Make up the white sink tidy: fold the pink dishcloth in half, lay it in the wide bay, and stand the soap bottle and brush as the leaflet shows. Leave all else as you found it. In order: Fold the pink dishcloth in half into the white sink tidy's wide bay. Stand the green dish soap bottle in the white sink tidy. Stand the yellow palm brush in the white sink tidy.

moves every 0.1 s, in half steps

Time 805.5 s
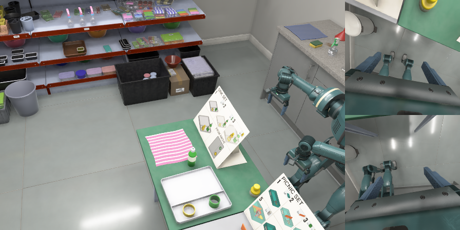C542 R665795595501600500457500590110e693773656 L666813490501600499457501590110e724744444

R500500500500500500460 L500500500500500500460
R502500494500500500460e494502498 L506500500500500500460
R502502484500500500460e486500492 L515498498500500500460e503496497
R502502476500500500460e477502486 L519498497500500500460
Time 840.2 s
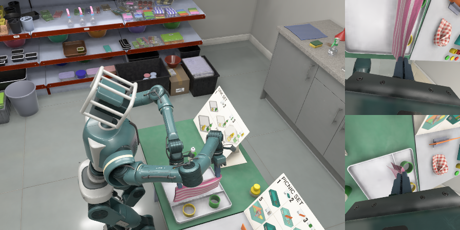C542 R568812480513593465531463413002e527746434 L519812463513593465531463413002e492741553

hold
hold
hold
hold
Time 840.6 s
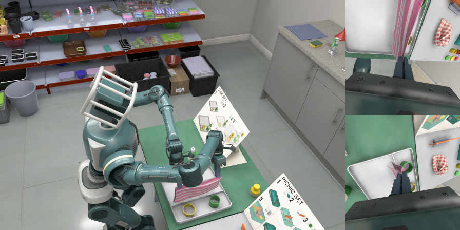C542 R568812480513593465531463413002e527746434 L519812463513593465531463413002e492741553

hold
hold
hold
hold
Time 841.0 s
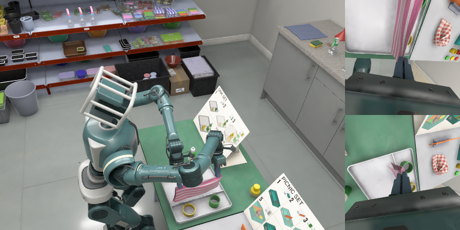C542 R568812480513593465531463413002e527746434 L519812463513593465531463413002e492741553

hold
hold
R500518508 L498516508
R497536518504500501500 L496534515502500501500
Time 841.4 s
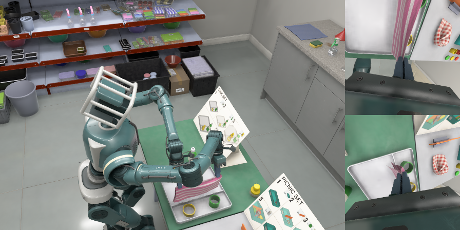C542 R568814481513593465531463412002e527747435 L519813464513593465531463413002e492741553

R493550533507500504500 L492550531508500502500
R488556544513500505500 L487558540513500505500
R484560552517500505500 L483562549517500507500
R481562555521500506500 L479562555521500508500
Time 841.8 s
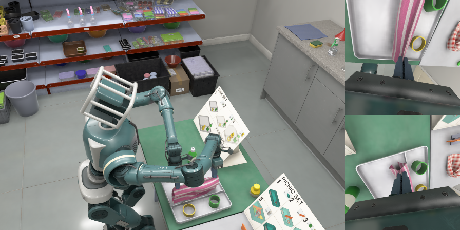C542 R565825490509596473532471410002e530753438 L516824472510596473532471410002e493743555

R481560557521500508500 L479560556523500508500
R481560557521500508500 L479560556523500508500e512530509
R483558556521500506500 L481558555519500507500e518546519
R484554552519500505500 L482556553517500507500e517546523
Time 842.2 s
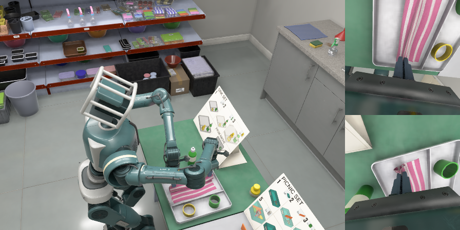C542 R561838501504599487533487406002e533761442 L512837484505599487533487407002e496749557

R486544544514500504500 L484546545513500505500e511534520
R489534534510500503500 L487536534509500504500e509532519
R492522523 L492522523e507522514
R496512514 L495512513e504512509
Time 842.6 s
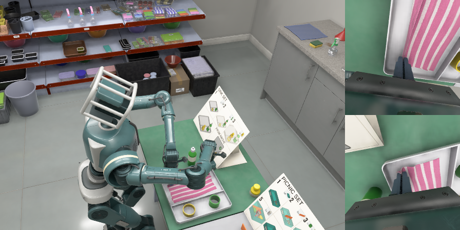C542 R559845509502600494533494406002e534765445 L510844491502600494533493406002e498755561

R496508507
L498508501
hold
hold
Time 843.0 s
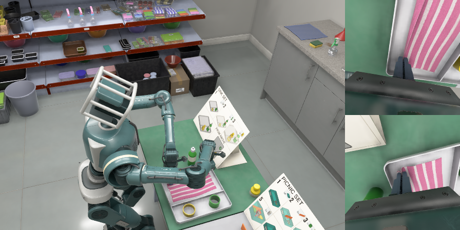C542 R558846510502600494533494406002e534766446 L509845492502600495533494406002e498756562

hold
hold
R501502498500500500526 L499500498500500500526
R500502500
